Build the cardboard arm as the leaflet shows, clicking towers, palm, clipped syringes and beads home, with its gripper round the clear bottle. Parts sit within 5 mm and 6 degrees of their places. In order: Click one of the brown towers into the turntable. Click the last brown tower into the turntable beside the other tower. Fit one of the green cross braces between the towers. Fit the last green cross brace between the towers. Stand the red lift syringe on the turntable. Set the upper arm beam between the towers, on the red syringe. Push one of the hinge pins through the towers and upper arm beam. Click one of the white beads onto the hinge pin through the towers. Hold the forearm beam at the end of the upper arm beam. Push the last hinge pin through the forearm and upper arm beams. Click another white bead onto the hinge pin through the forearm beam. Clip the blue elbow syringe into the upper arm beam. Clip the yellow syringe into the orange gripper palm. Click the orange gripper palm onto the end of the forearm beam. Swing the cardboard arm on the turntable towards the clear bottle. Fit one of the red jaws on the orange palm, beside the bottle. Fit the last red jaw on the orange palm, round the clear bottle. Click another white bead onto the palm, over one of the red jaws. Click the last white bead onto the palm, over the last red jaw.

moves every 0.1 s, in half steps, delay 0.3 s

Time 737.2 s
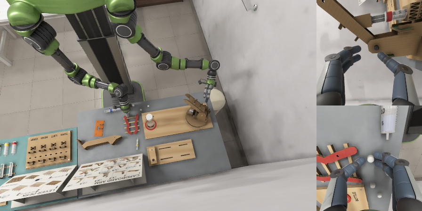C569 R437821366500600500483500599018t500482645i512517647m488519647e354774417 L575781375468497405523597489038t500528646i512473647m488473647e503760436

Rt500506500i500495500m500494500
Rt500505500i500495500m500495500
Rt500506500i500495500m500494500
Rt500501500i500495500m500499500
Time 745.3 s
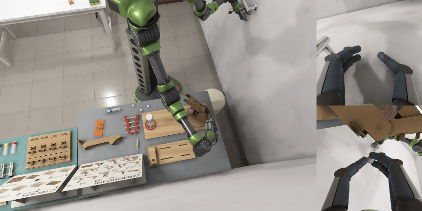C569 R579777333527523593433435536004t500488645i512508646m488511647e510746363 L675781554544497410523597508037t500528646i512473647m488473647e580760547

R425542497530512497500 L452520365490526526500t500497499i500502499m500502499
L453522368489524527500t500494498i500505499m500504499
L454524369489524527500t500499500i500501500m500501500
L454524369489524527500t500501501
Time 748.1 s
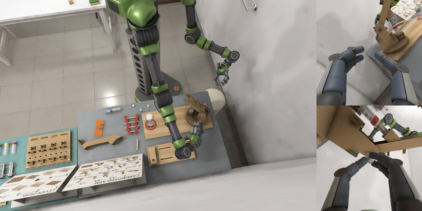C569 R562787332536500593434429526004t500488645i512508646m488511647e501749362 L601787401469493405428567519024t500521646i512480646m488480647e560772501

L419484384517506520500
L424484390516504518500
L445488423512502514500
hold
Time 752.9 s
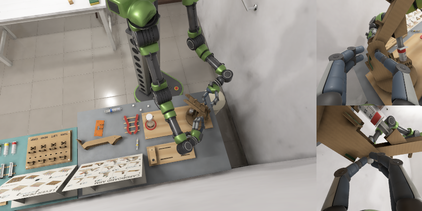C569 R564787339536500593434429526004t500488646i512508646m488510646e500756370 L579783366464500407419550531024t500522645i512480646m488480647e563767483

R500498506 Lt500499500
hold
hold
hold
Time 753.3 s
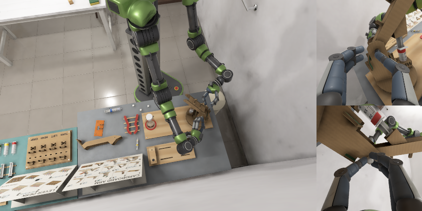C569 R564787340536500593434429526004t500488646i512508646m488510646e500756370 L579783366464500407419550531024t500521646i512480646m488480647e563767483

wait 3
R500496508
R502494513
R504496517
R504496517
R502498513
hold
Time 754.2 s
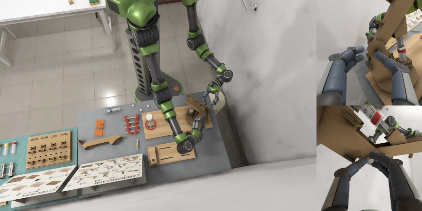C569 R565786341536500593434429526004t500488646i512508646m488510646e500757372 L579783366464500407419550531024t500521646i512480646m488480647e563767483

hold
hold
hold
hold
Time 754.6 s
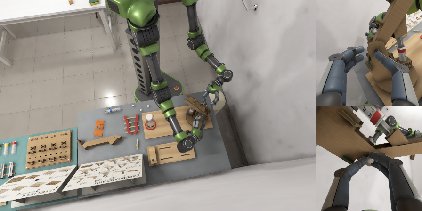C569 R565786342536500593434429526004t500488646i512508646m488510646e500758373 L579783366464500407419550531024t500521646i512480646m488480647e563767483

hold
R502498507t500509496m500493497
R503498511
R504498514
R504498517
hold
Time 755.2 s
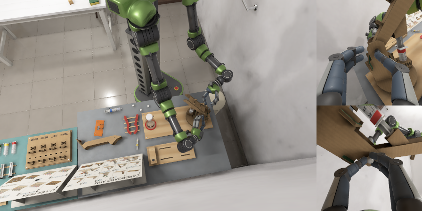C569 R565786342536500593434429526004t500488645i512508646m488511646e500758373 L579783366464500407419550531024t500521646i512480646m488480647e563767483

Lt500501500
hold
hold
Rt500506498i500495498m500494498 Lt500502501
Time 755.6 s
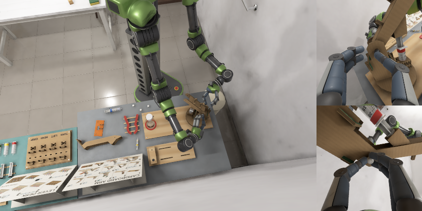C569 R566786343536500593434429526004t500488645i512508646m488511646e499759374 L579783367464500407419550531023t500520645i512480646m488480647e563768483

Rt500502499i500498499m500498499
Rt500499500i500501500m500501500
Rt500498500i500502500m500502500 Lt500502501
Rt500497500i500503500m500503500
Rt500495500i500504500m500504500 Lt500502501
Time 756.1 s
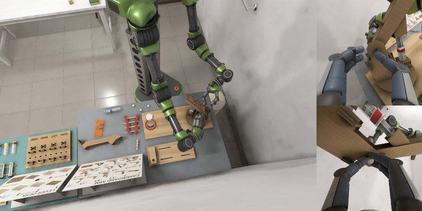C569 R566786344536500593434429526005t500488645i512508646m488511646e499759375 L579783367464500407419550531023t500521645i512480646m488480647e563767483

Rt500491501i500510501m500507500
Rt500490501i500511501m500507500
Rt500490501i500511501m500507500
Rt500492501i500510501m500502500
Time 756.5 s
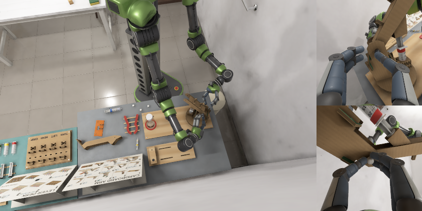C569 R566786344536500593434429526010t500486644i512511645m488514646e499759375 L579783366464500407419550531024t500521645i512480646m488480647e563767483

Ri500506501m500501500
Rt500502500i500499500m500498500
R500500506t500507499i500494499m500495499
R495500493t500510498i500491499m500493499
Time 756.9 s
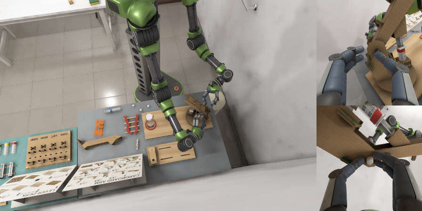C569 R566786344536500593434429526025t500479644i512520646m488521646e499759375 L579783366464500407419550531024t500521645i512480646m488480647e563767483

R489496482
R482490481m500496499
R477482487t500493503i500505502m500504502 Lt500499500
R477478501m500505502
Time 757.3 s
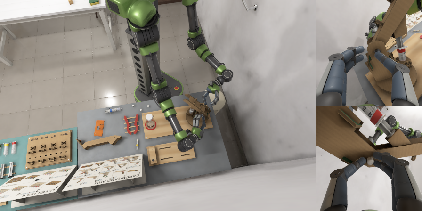C569 R565786343536500593434429526013t500485643i512515645m488516645e500758374 L579783366464500407419550531025t500522646i512480646m488480647e563767483

R481478512
R490486517t500498500m500502500 L499500501
R498494517 L499500499
L497500497
